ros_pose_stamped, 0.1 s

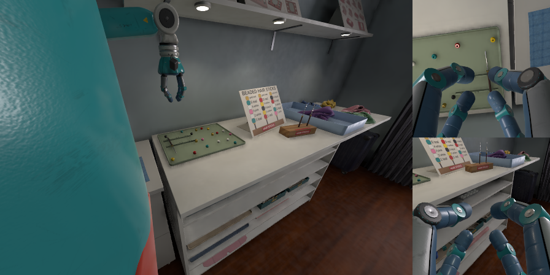R 319 -29 147, 85 53 0, 38 -61 -70, 30, tips 0 -22 123, 22 0 123, 0 21 123, -22 0 123. L 292 567 301, 1 0 -100, -85 -53 -1, 24, tips 0 19 124, 18 0 123, 0 -19 123, -18 0 124. Base. Head 58 28. Camera 123 77 406, 47 75 -47, 85 -53 0
right_pose: {position: {x: 0.3193, y: -0.0289, z: 0.1466}, orientation: {x: -0.705, y: 0.074, z: -0.554, w: 0.437}}
right_gripper: {position: 0.0295}
right_thumb: {thumb_x: 0.0000, thumb_y: -0.0217, thumb_z: 0.1231}
right_index: {index_x: 0.0215, index_y: 0.0000, index_z: 0.1230}
right_middle: {middle_x: 0.0000, middle_y: 0.0212, middle_z: 0.1232}
right_ring: {ring_x: -0.0215, ring_y: 0.0000, ring_z: 0.1230}
left_pose: {position: {x: 0.2925, y: 0.5671, z: 0.3007}, orientation: {x: -0.875, y: 0.484, z: -0.003, w: 0.003}}
left_gripper: {position: 0.0241}
left_thumb: {thumb_x: 0.0000, thumb_y: 0.0190, thumb_z: 0.1236}
left_index: {index_x: 0.0184, index_y: 0.0000, index_z: 0.1228}
left_middle: {middle_x: 0.0000, middle_y: -0.0185, middle_z: 0.1232}
left_ring: {ring_x: -0.0185, ring_y: 0.0000, ring_z: 0.1235}
base: {forward: 0.0000, left: 0.0000, turn_left: 0.000}
head: {pan: 1.014, tilt: 0.489}

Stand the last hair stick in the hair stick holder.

right_pose: {position: {x: 0.3198, y: -0.0290, z: 0.1468}, orientation: {x: -0.705, y: 0.074, z: -0.554, w: 0.437}}
right_gripper: {position: 0.0294}
right_thumb: {thumb_x: 0.0000, thumb_y: -0.0218, thumb_z: 0.1228}
right_index: {index_x: 0.0213, index_y: 0.0000, index_z: 0.1232}
right_middle: {middle_x: 0.0000, middle_y: 0.0215, middle_z: 0.1233}
right_ring: {ring_x: -0.0213, ring_y: 0.0000, ring_z: 0.1232}
left_pose: {position: {x: 0.2719, y: 0.6132, z: 0.2846}, orientation: {x: -0.899, y: 0.437, z: 0.002, w: 0.003}}
left_gripper: {position: 0.0245}
left_index: {index_x: 0.0185, index_y: 0.0000, index_z: 0.1228}
left_middle: {middle_x: 0.0000, middle_y: -0.0184, middle_z: 0.1233}
left_ring: {ring_x: -0.0184, ring_y: 0.0000, ring_z: 0.1235}
base: {forward: -0.0001, left: 0.0000, turn_left: 0.000}
